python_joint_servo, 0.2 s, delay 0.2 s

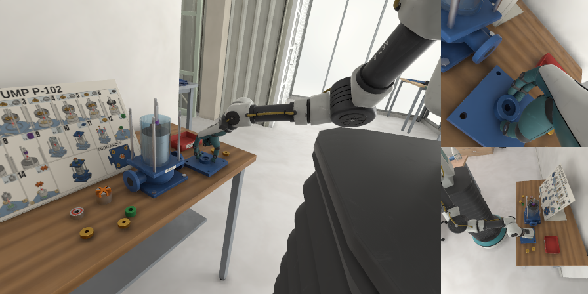R joints -5 45 77 45 -38 3, 395 -558 34, 1 0 -100, 98 -20 1, 41, tips 14 17 125, 24 74 126, 6 72 126, -10 43 56, -22 42 51. Torso joints 426. Base. Camera 218 204 435, 15 -90 -42, -97 -21 10
arm.servo_j([-0.095, 0.794, 1.344, 0.787, -0.661, 0.054])
arm.gripper.move(0.041)
arm.move_thumb(0.014, 0.017, 0.125)
arm.move_index(0.024, 0.074, 0.126)
arm.move_middle(0.006, 0.072, 0.126)
arm.move_ring(-0.010, 0.043, 0.056)
arm.move_little(-0.022, 0.042, 0.051)
torso.move(0.426)
base.move(0.000, 0.000, 0.000)

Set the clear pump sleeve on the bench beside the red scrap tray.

arm.servo_j([-0.227, 0.958, 1.564, 0.772, -0.700, 0.296])
arm.gripper.move(0.096)
arm.move_thumb(0.015, -0.013, 0.122)
arm.move_index(0.024, 0.106, 0.124)
arm.move_middle(0.006, 0.107, 0.125)
arm.move_ring(-0.010, 0.042, 0.063)
arm.move_little(-0.022, 0.040, 0.056)
